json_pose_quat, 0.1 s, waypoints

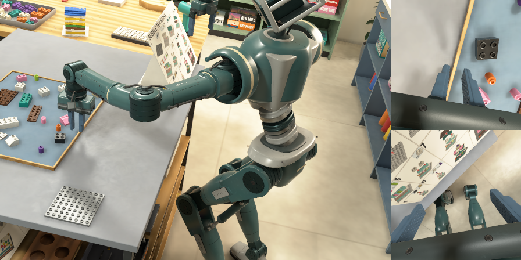R 411 -67 249, 0 0 -100, 0 -100 0, 110. L 390 547 45, -1 0 -100, 86 52 0, 22. Base. Camera -687 1328 979, 49 -66 -57, -74 -66 13
{"right": {"position": [0.411, -0.067, 0.249], "rotation": [0.000, -1.000, 0.000, 0.000], "gripper": 0.110}, "left": {"position": [0.390, 0.547, 0.045], "rotation": [0.003, -0.491, -0.871, 0.001], "gripper": 0.022}, "base": [0.000, 0.000, 0.000]}

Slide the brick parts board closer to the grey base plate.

{"left": {"position": [0.392, 0.547, 0.034], "rotation": [0.003, -0.488, -0.873, 0.001]}}
